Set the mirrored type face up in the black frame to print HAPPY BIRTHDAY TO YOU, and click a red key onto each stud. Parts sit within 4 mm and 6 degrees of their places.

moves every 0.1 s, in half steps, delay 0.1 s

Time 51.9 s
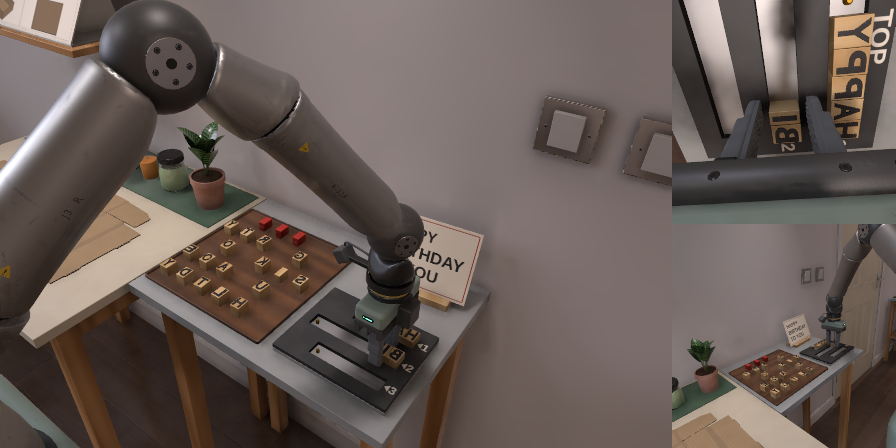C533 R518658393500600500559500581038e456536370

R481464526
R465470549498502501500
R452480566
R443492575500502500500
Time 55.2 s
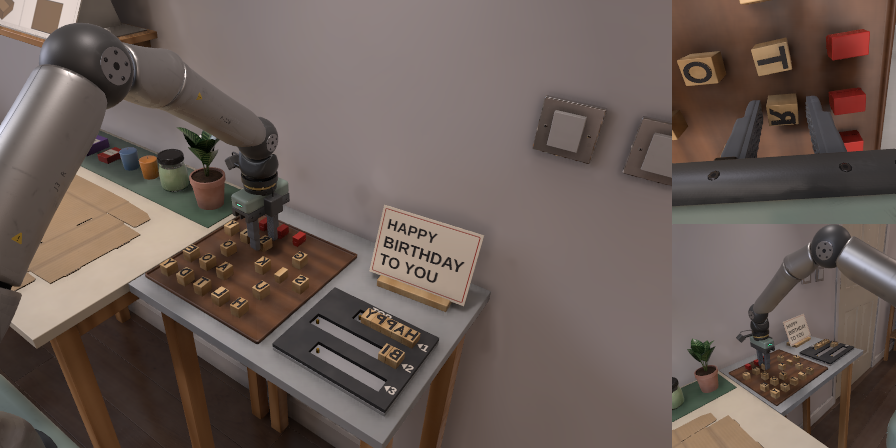C533 R463659468500600500565500576038e424550404

hold
R500500500
hold
R500496500
R500478500
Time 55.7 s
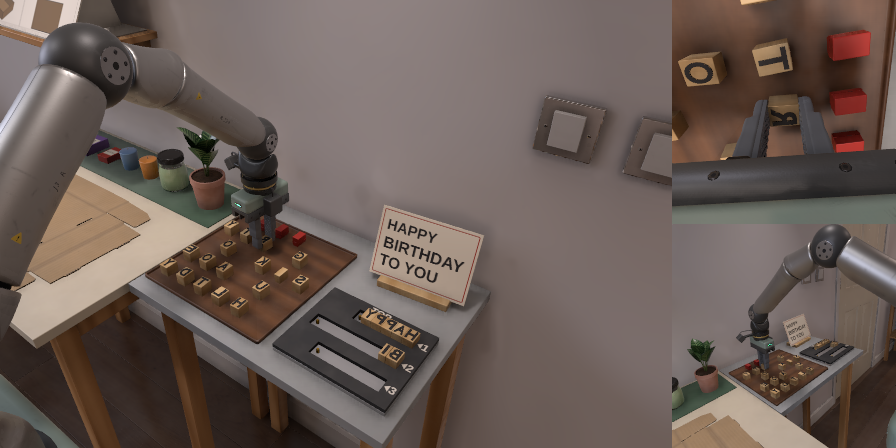C533 R463659468500600500565500576025e424550404

R502460496
R516452477502498499500
R531458456
R545472437502498499500
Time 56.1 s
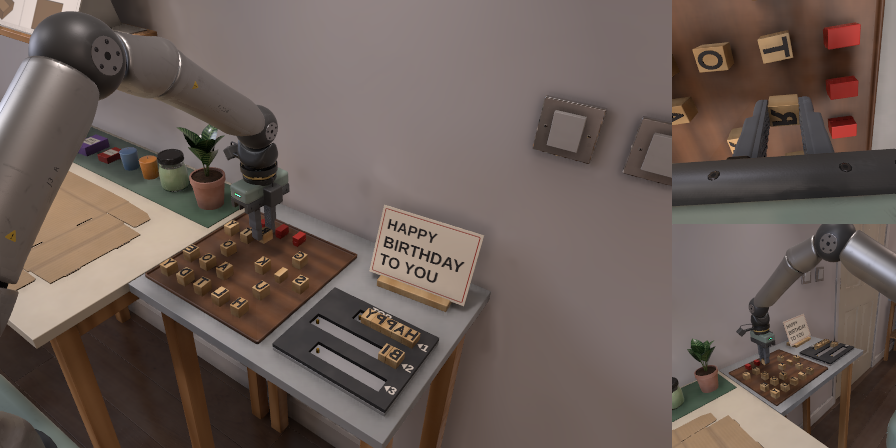C533 R465651465500600501564499577025e424543399

R553488428
R557496423502498499500
R557500423
R555500424501498497500
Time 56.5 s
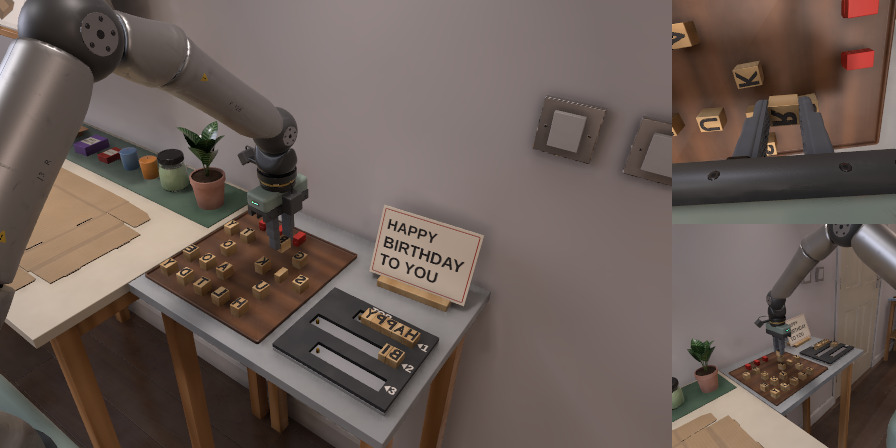C533 R477648449501600502563498578025e430536390

R556500424
R556500424502498499500
R556500424502498499500
R556500424
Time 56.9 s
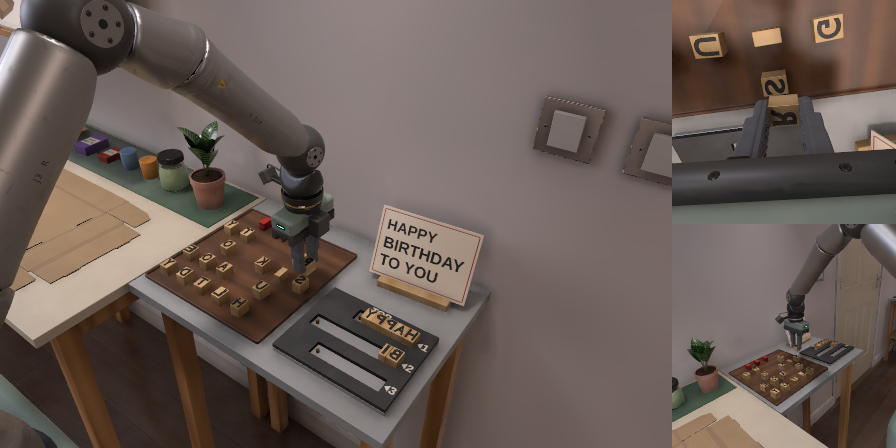C533 R489648432502600503562496579025e436532383

R556500424501498497500
R556500424
R556498424502498499500
R556500424502498499500
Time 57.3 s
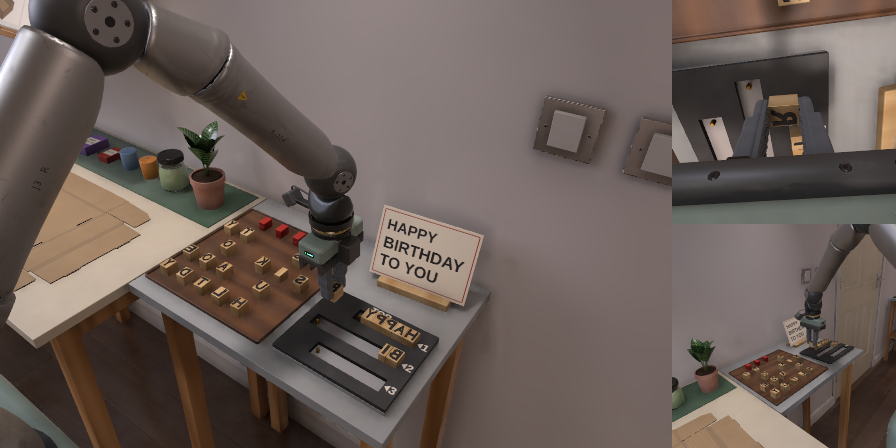C533 R501648415504600504561495579025e443530375

R554504425502498499500
R544508436502498499500
R537510450502498499500
R523512469
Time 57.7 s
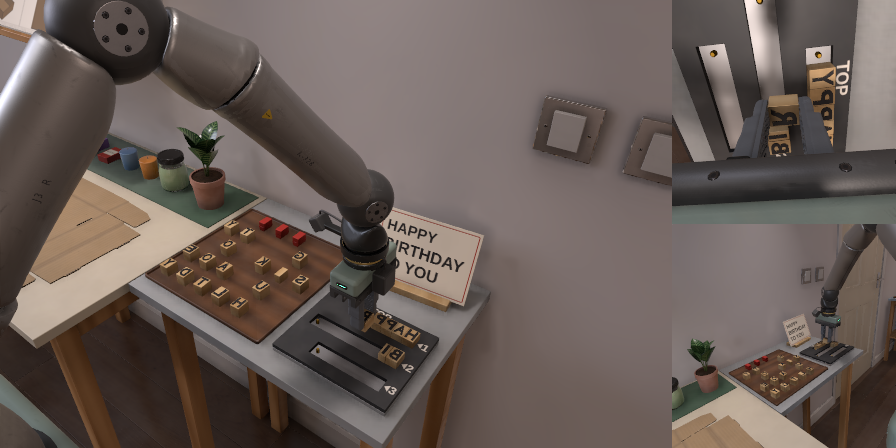C533 R511649401504600506559493580025e448530369

R512512482
hold
R502502499
hold
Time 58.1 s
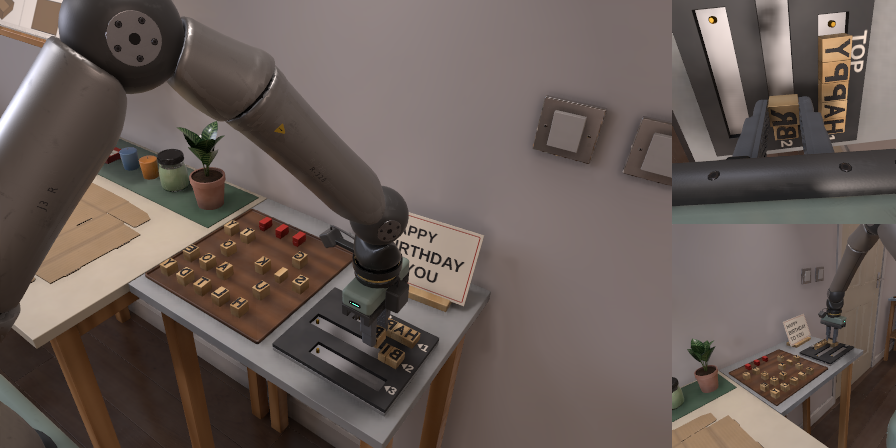C533 R515651396504600506559493581025e451531367

hold
R502514499
R502528499502500499500
R501528497
R500520496498500501500
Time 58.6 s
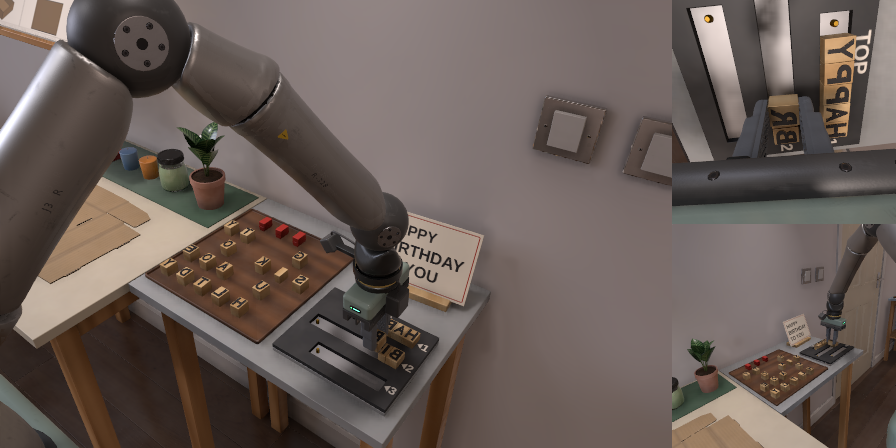C533 R515655396505600506559492580025e454533368

R501514497492500505500
R501512502487500509513
hold
R501502502
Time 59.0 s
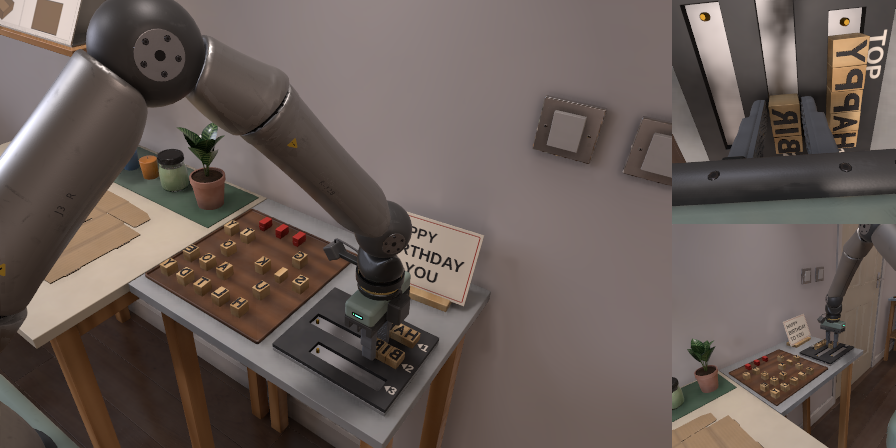C533 R515658396501600500559500581038e455536372

R502500499500500500500
R500498500
R500482500
R496466505
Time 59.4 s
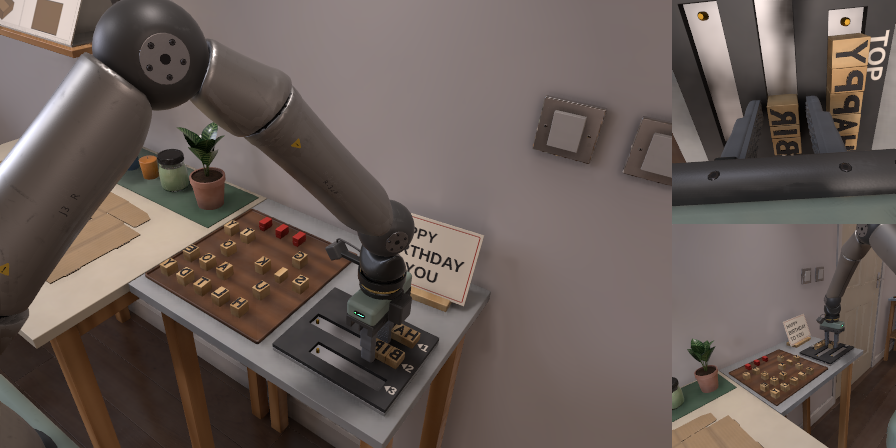C533 R515658396500600500559500581038e454535372

R480464525
R462470548
R446482568500498500500
R438492581
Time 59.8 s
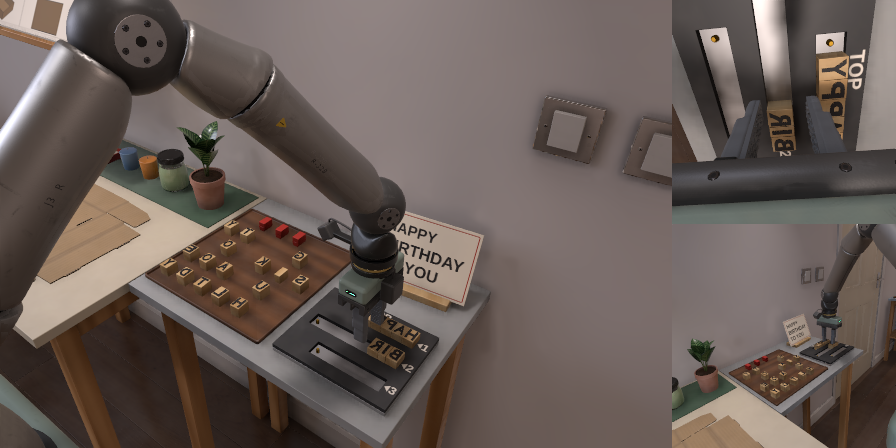C533 R510651403501600500559500581038e447532374

R432498587
R432500587500498500500
R434500586
R432500587e470508531
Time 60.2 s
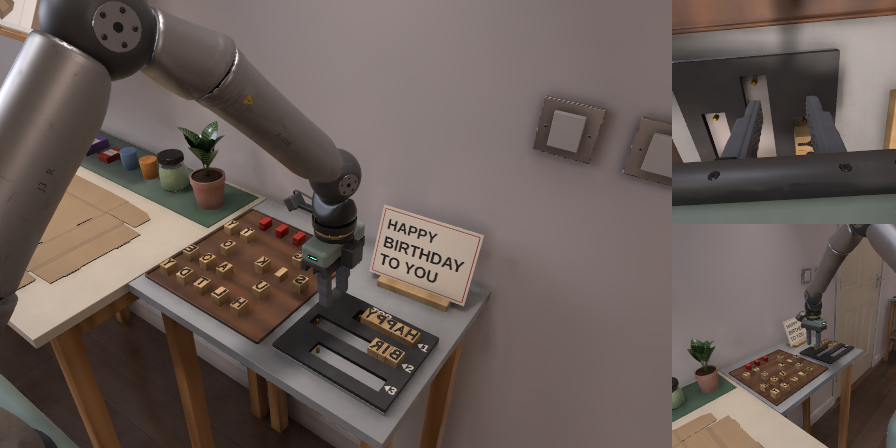C533 R495650422501600500558500582038e438532382

R432500587
R434500586501498502500
R432502587
R433502584
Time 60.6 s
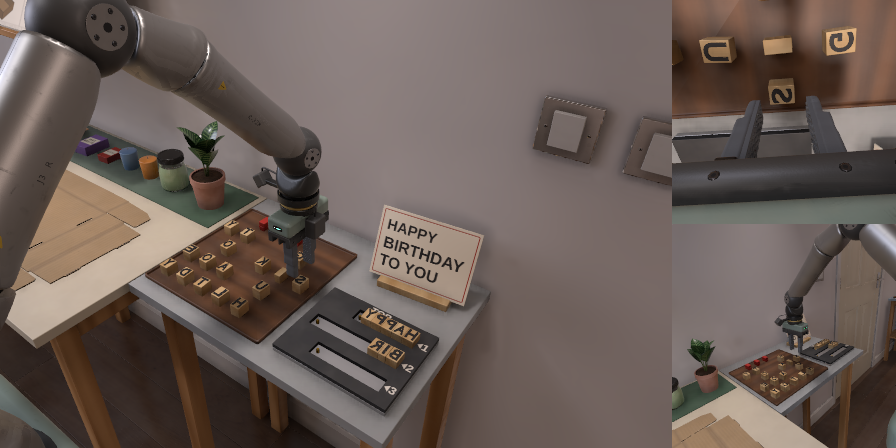C533 R480650441500600500557500582038e431535390

R433500584
R434500586500498500500
R434502586
R434504583
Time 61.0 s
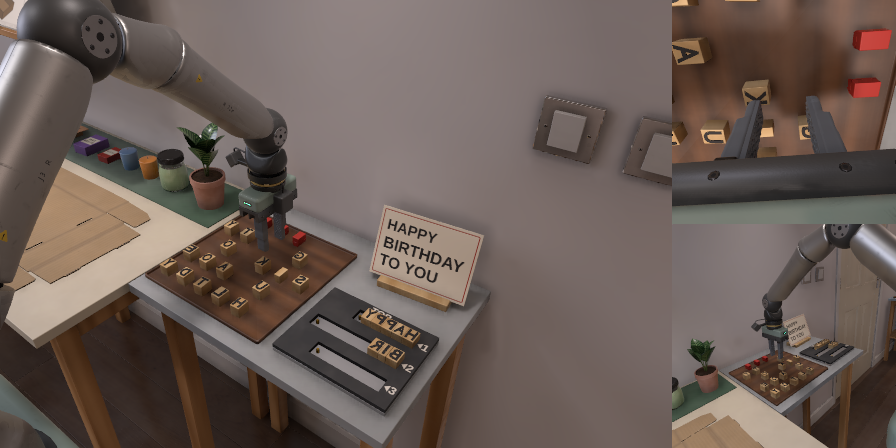C533 R465650460500600500556500583038e424541398

R446508568
R462512551
R477514531
R486514516500498500500
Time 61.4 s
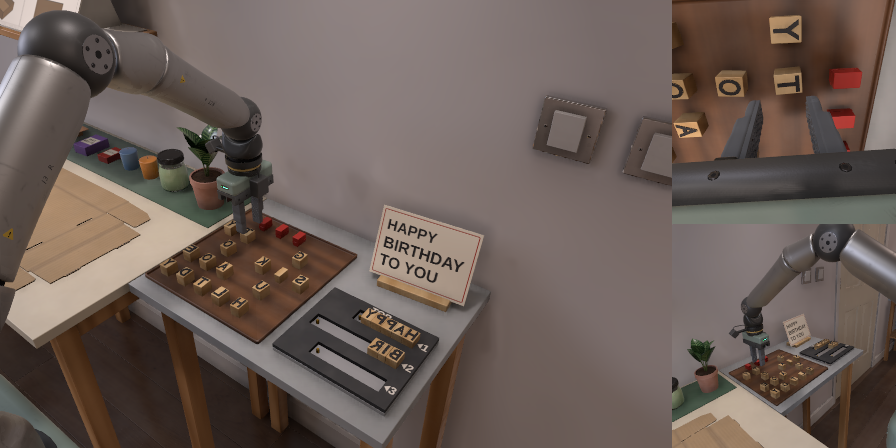C533 R454652474500600500556500583038e420548404

R494508506
hold
hold
hold
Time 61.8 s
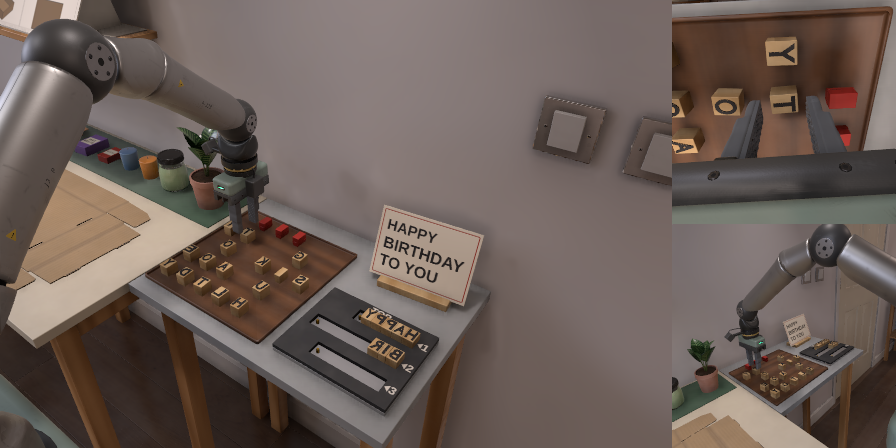C533 R453654475500600500555500583038e419549405

R502514499
R502526499
R500526500
R500520500
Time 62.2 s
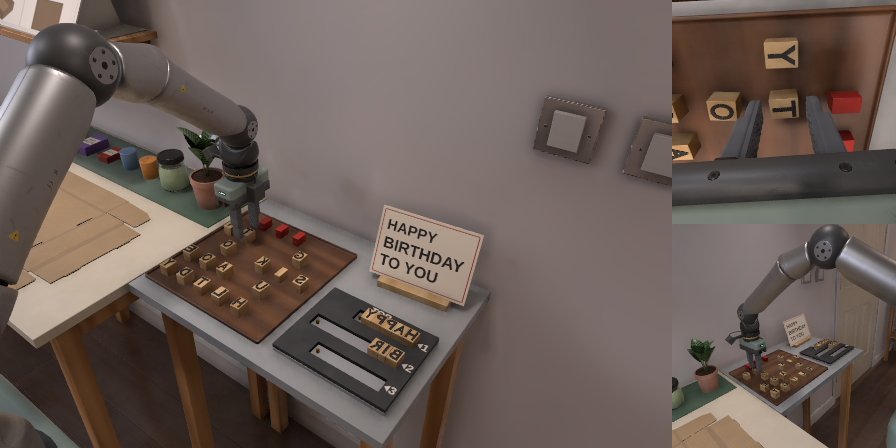C533 R453658475500600500555500583038e420551406

R500512500
hold
hold
R500500500500500500462
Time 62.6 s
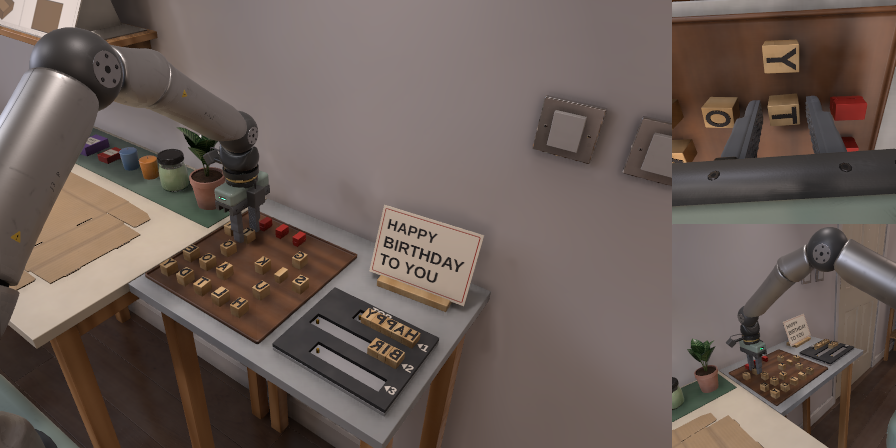C533 R453659475500600500555500583038e420552407

hold
hold
hold
R500488500
R500468500
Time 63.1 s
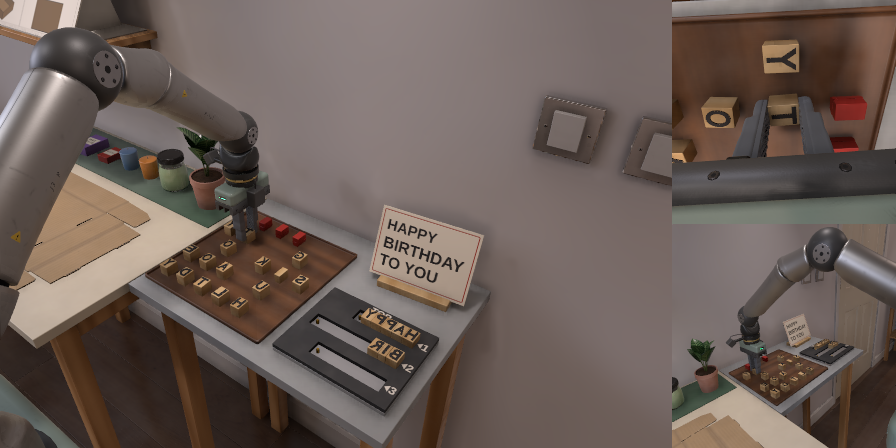C533 R453659475500600500555500583025e420551407

R510454489
R524454468502500499500
R541466445
R554480429502502499500
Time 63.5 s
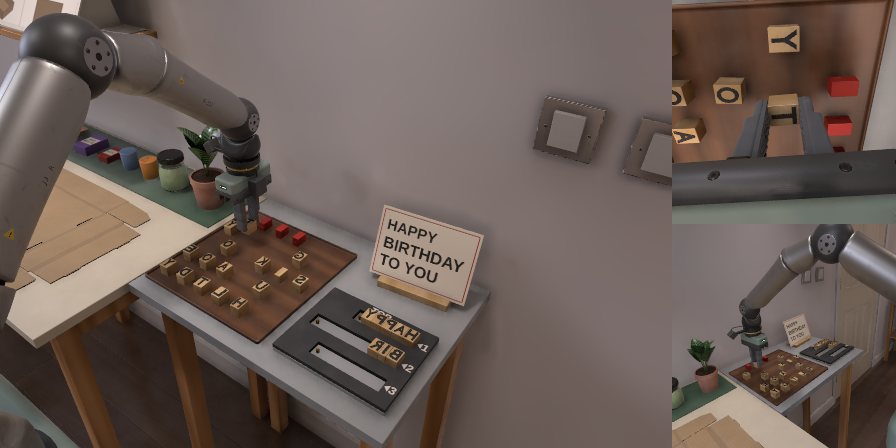C533 R457650470501600501555499583025e421543400

R561492420502502499500
R563496417
R563500417502500499500
R562502419502502499500
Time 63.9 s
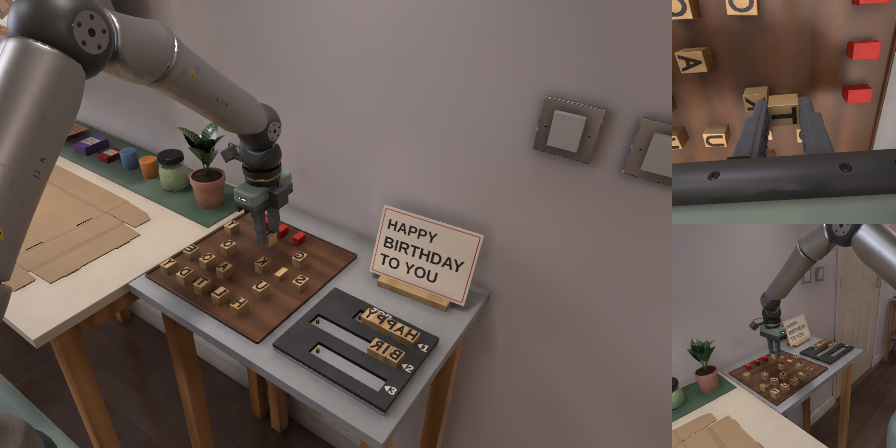C533 R470648453501600502556498583025e427535391

R562500419502502499500
R561500418
R563500417502502499500
R562498419
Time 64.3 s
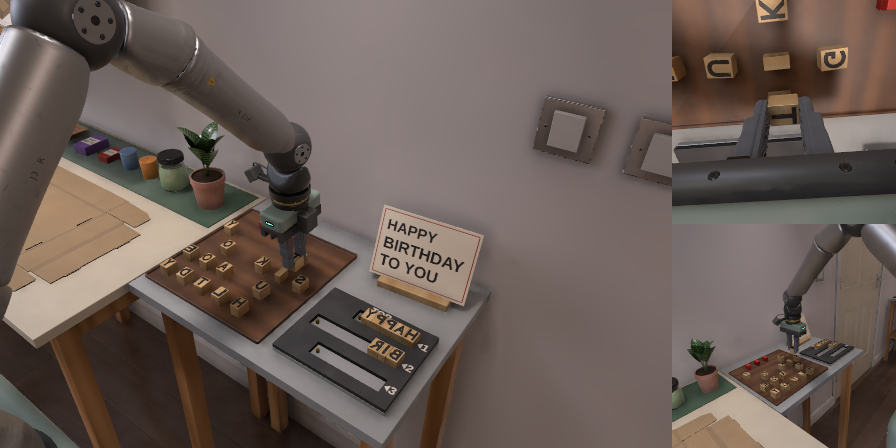C533 R484648434502600503557496582025e434531383

R561500418501500497500
R561500418501500497500
R563500417502502499500
R564502418502502499500
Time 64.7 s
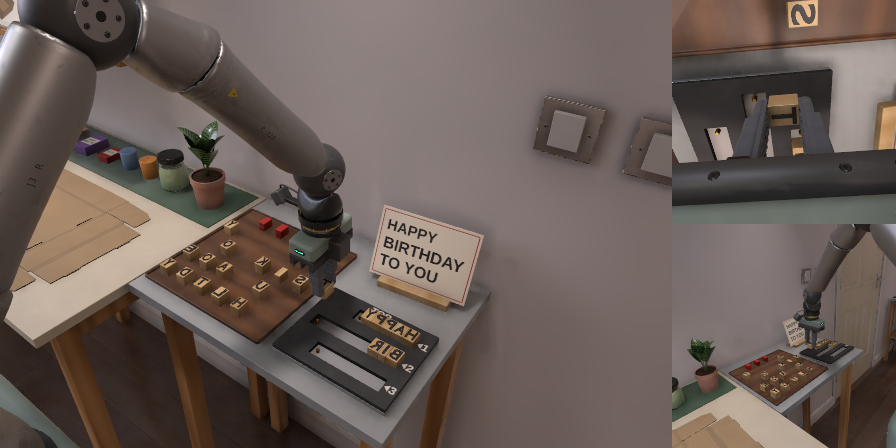C533 R498648416503600505558494582025e441529374

R556504428
R546508442501502497500
R531512459
R517512475
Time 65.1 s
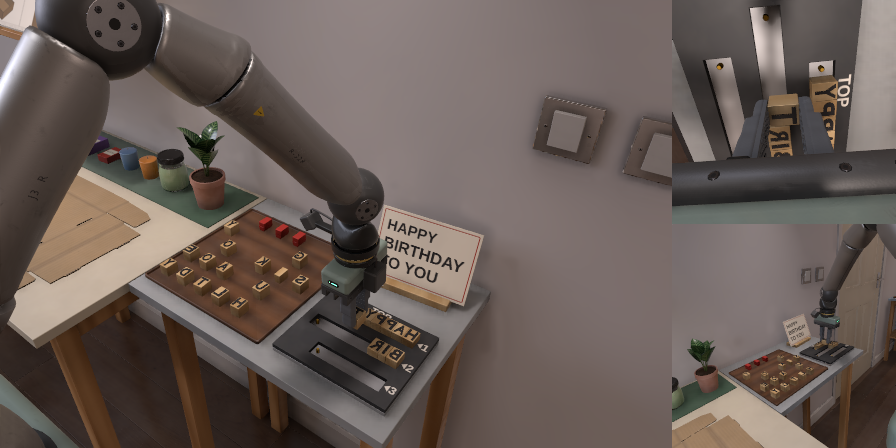C533 R508649403505600506558493581025e447529370

R508510490
hold
R500502500502500499500
R500500500
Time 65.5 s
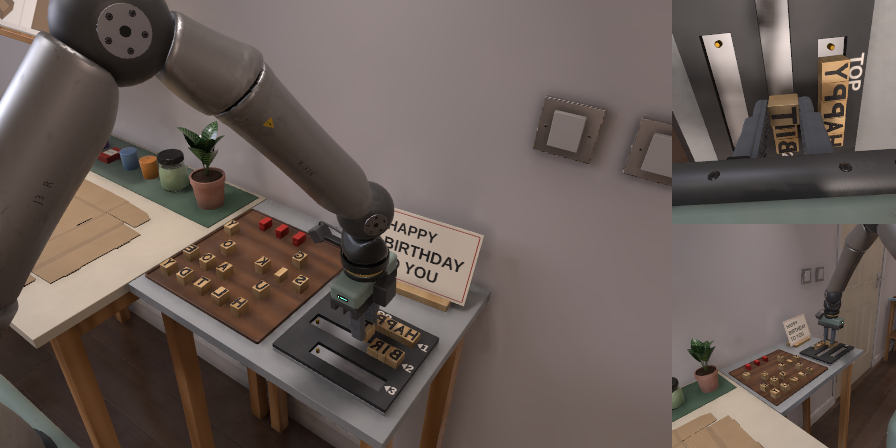C533 R511651399505600506559492581025e449530369

hold
R500508500
R502522499
R502530496
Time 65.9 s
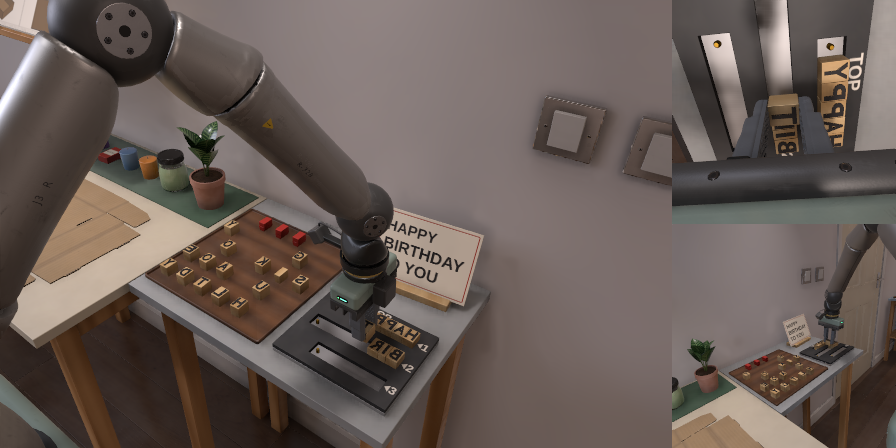C533 R511653399505600506559492581025e450531369

R501524494
R500516496496500505500
R503512501489500509500
R503510501488500508513
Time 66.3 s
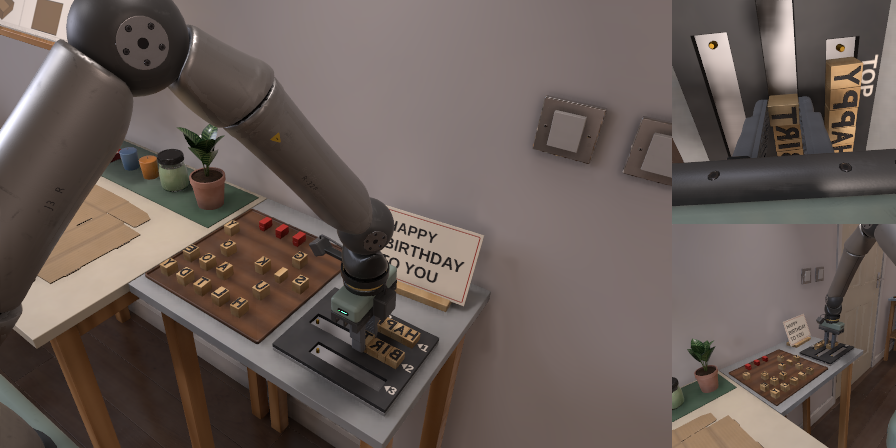C533 R511657398503600504559495581025e453534372

hold
R500500500498500501500
hold
R500492500
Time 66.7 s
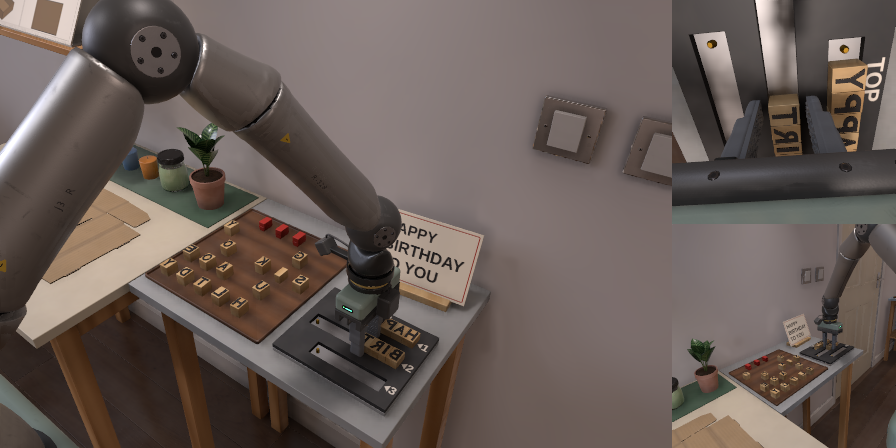C533 R512658398500600500559500581038e453535373

R500474500
R484464505
R457464518
R432474527500498500500
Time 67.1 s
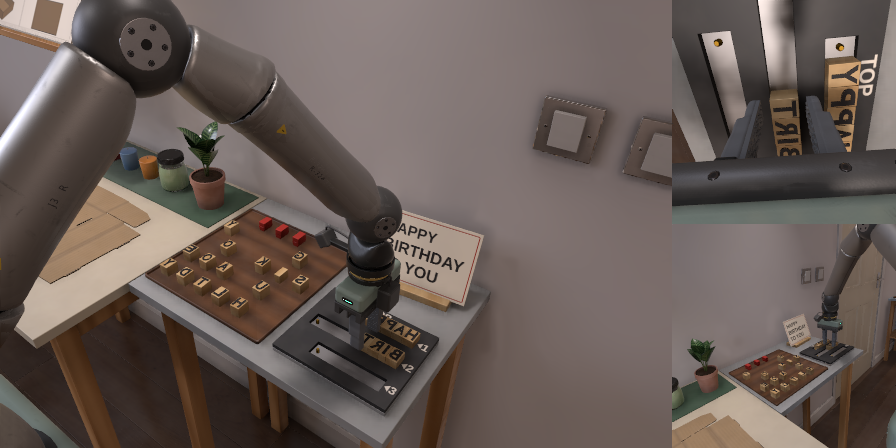C533 R509653399500600500559500581038e448531372

R419488533
R413496535500498500500
R410498537
R410500537
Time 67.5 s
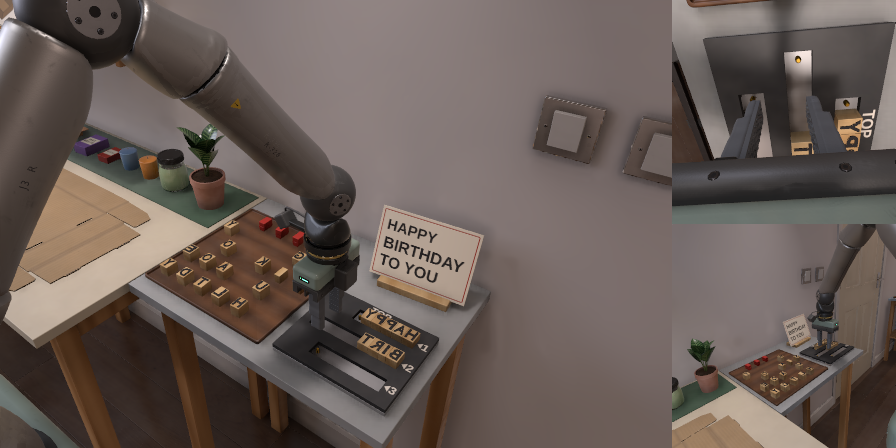C533 R491650407500600500558500582038e436525374

R410502537
R411502536500498500500
R411502536
R419506533501498502500
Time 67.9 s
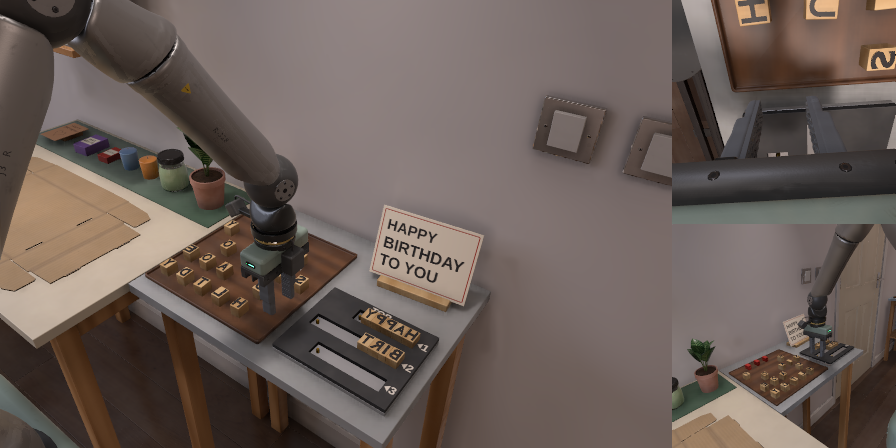C533 R471650415501600500557500582038e426523376

R434510526e478498507
R454514518e488502508
R474514512e495504510
R487510506e500504507
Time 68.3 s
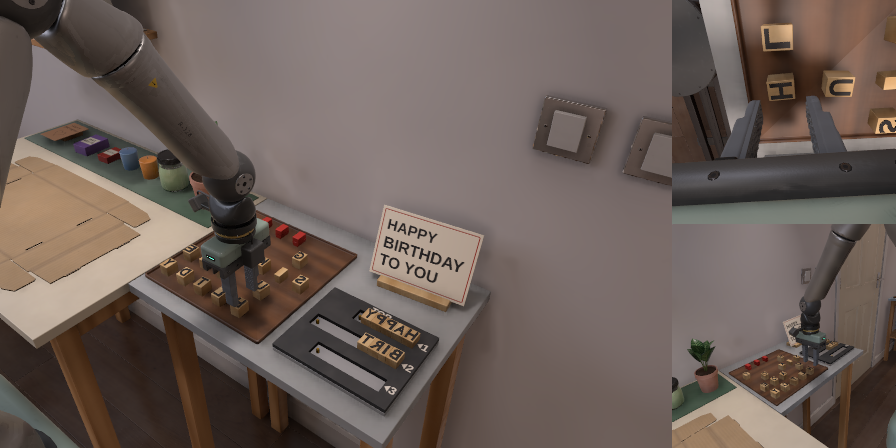C533 R458653420500600500557500583038e422523378

R496504500
hold
hold
hold
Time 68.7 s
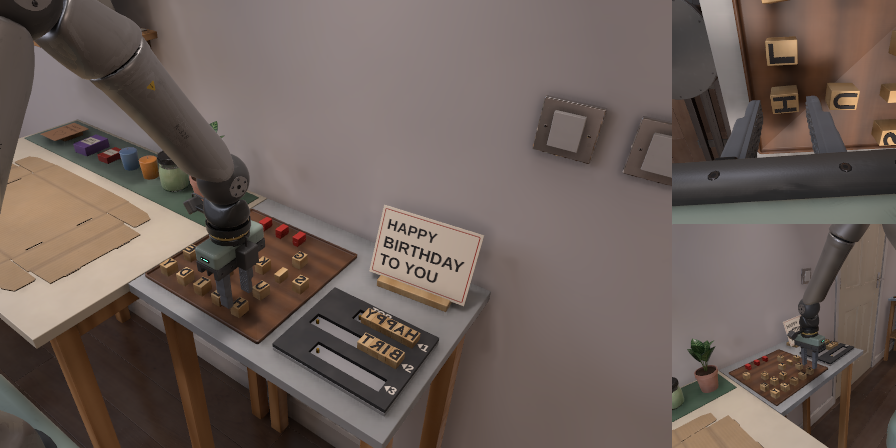C533 R457654420500600500557500582038e422523378

R501512502500498500500
R501526502
R501528502
R500520500
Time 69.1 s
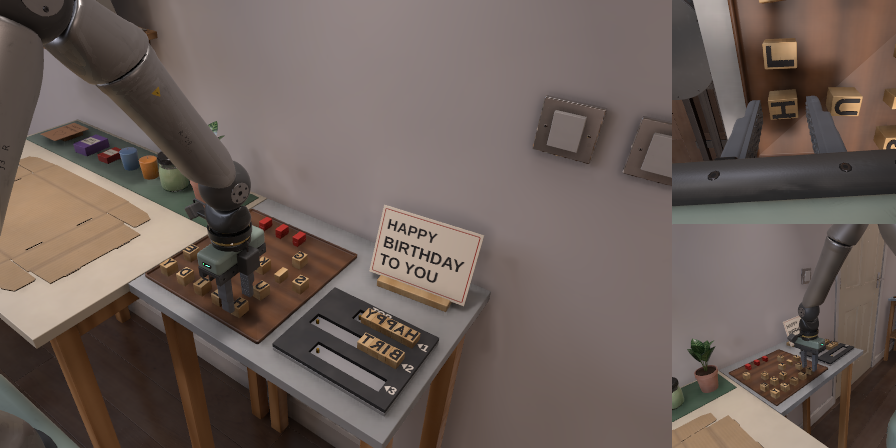C533 R457657421500600500556500583038e423524380

R500510500
hold
hold
R499500498500500500462
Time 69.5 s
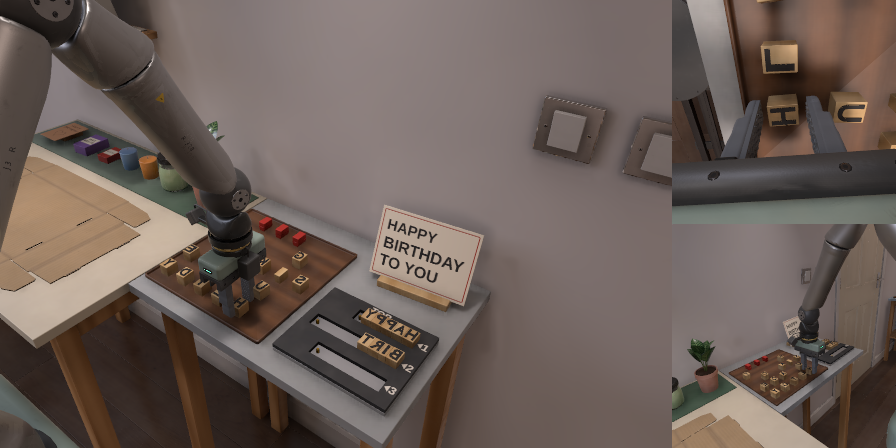C533 R457659421500600500556500583038e424526381

hold
R500500500
hold
R500488500
R500468500
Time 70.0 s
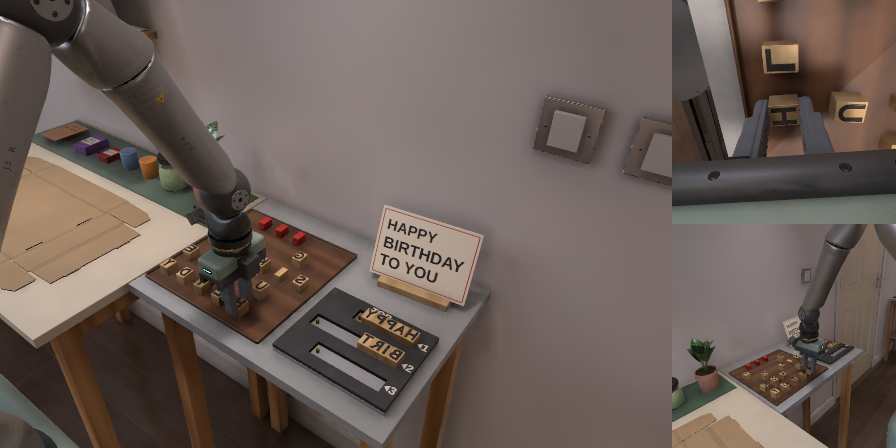C533 R457659421500600500556500583025e424525380

R514456496
R539454487
R561466477502502499500
R573480472503502498500
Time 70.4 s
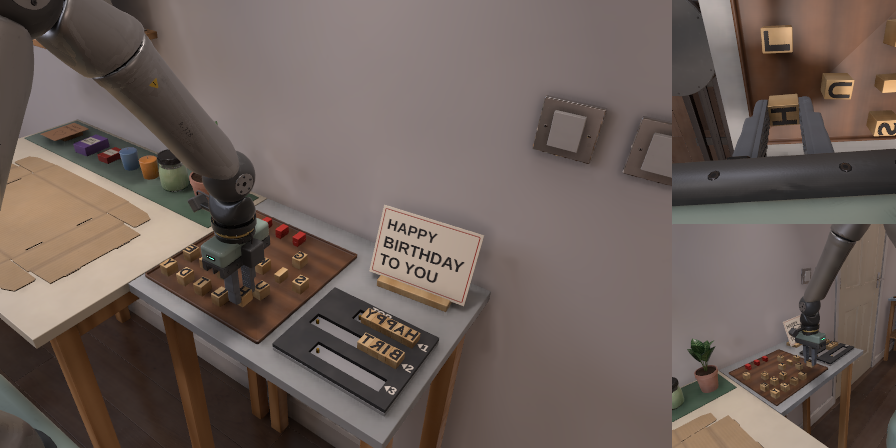C533 R463650419500600501556499583025e424522374

R577492472503502498500
R580498470502502496500
R581500471502502496500
R580502470
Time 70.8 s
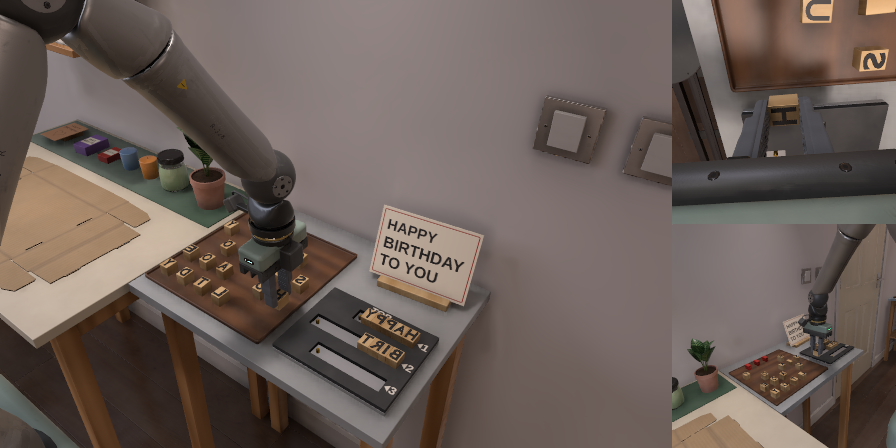C533 R480648412502600503557496582025e432523372

R580502470503502498500
R579502471
R574504474503502498500
R564508478
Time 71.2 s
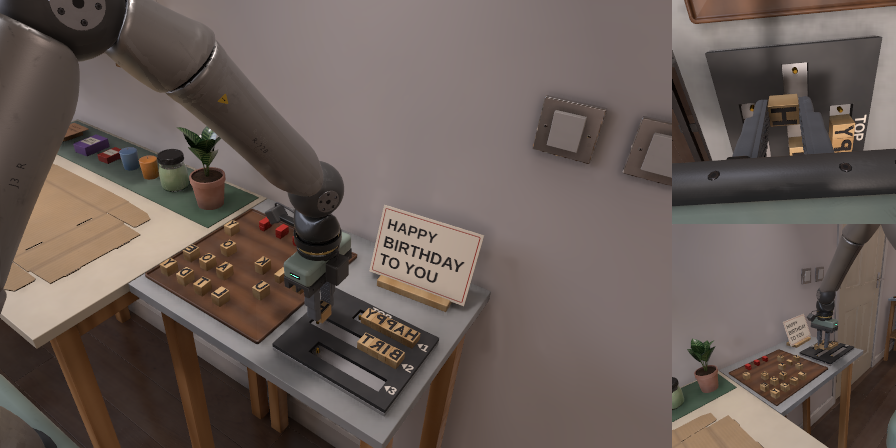C533 R498649405503600505558494581025e442526370

R547512481502500496500
R528512489
R511508495
R504504500
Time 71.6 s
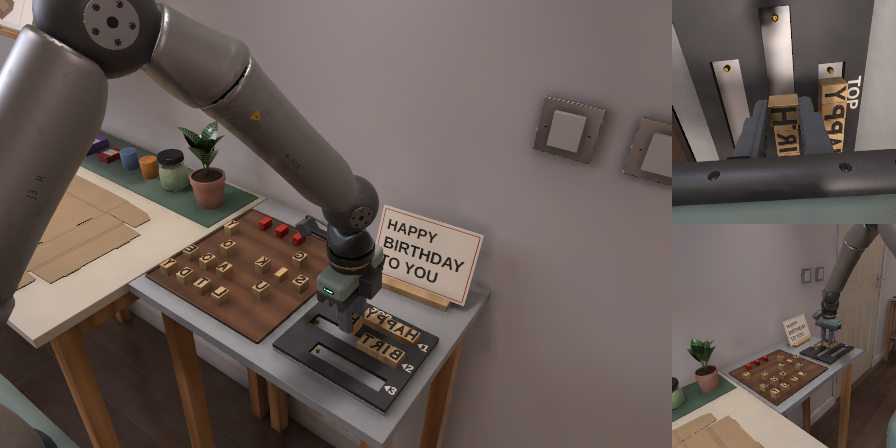C533 R506651402505600506558492581025e447529370

hold
hold
R502514499
R502528499
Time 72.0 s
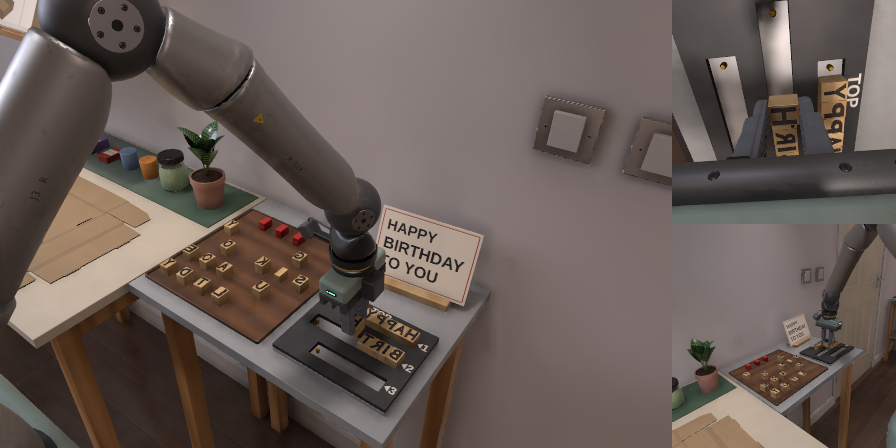C533 R507652402505600506558492581025e447529370

R501530497
R500520496
R501514497494502506500
R503512501488502510513
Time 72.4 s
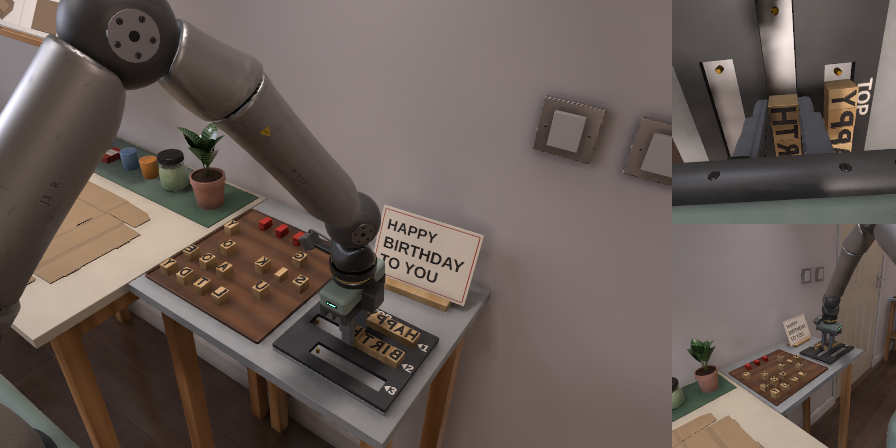C533 R507657401504600506558493581025e450532372

R501508502490500507500
hold
hold
R502496499
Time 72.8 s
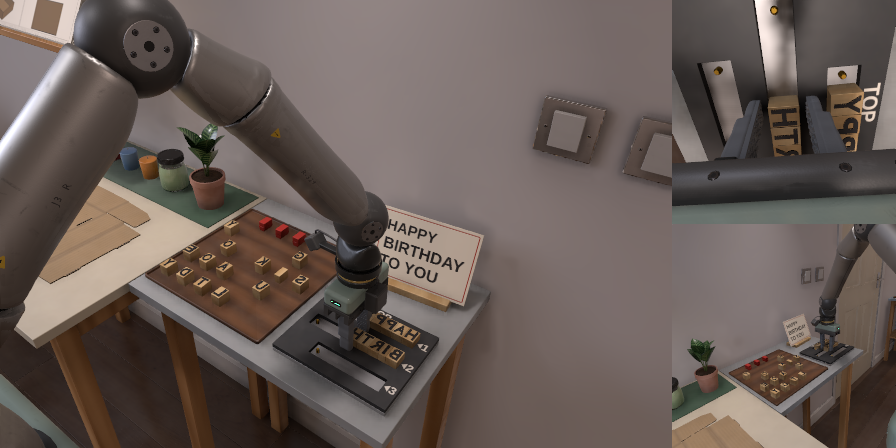C533 R507658402500600500559500581038e451534375

R500482500
R495468503
R471464514
R445470526498498501500
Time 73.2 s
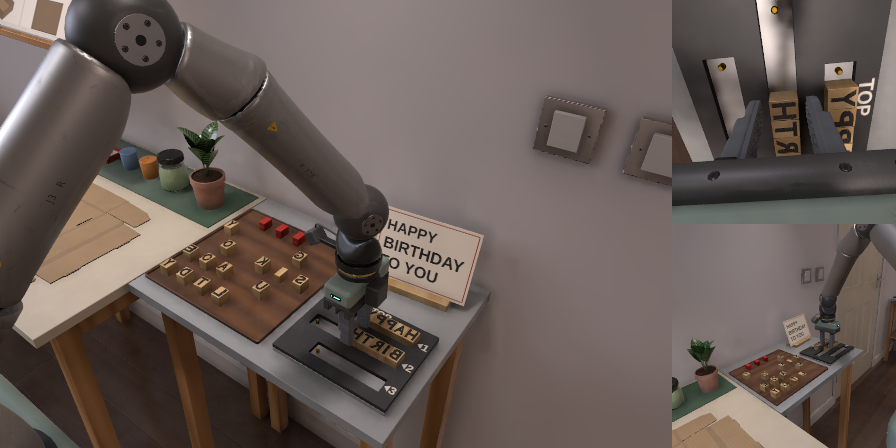C533 R506654402500600500559499581038e447531373

R423482540
R409492547
R403498548
R403500548500498500500
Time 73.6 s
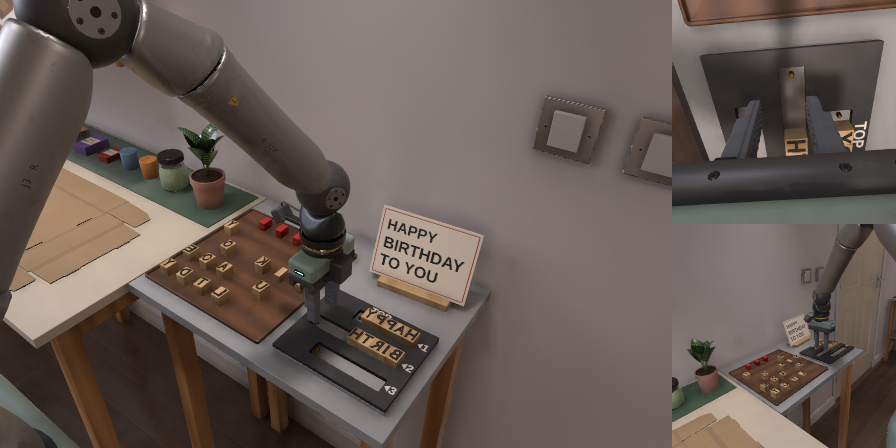C533 R488650411500600500558500581038e435526376

R404500550
R403500548
R403500548501498502500
R406500549
